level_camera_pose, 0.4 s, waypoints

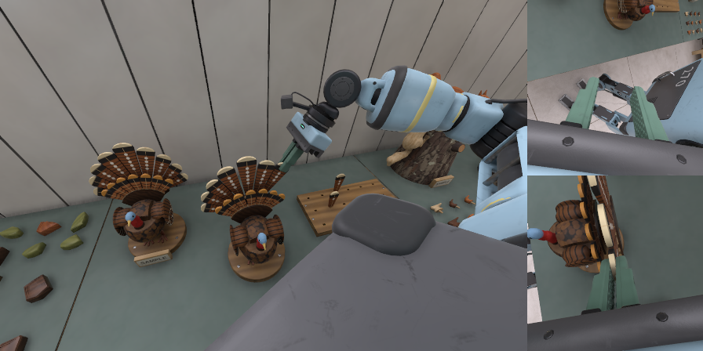R 51 318 397, -52 84 -14, -27 0 96, 5. L -356 172 -60, 54 71 45, 84 -48 -24, 37. Base. Head -40 42. Camera 582, 0 66 75, 100 0 0
R513579349448584486473500596005 L411543235554571545584452476037 B500500500 E500500

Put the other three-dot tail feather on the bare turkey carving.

R512581349449585486473500596000 L411543235554571545584451476037
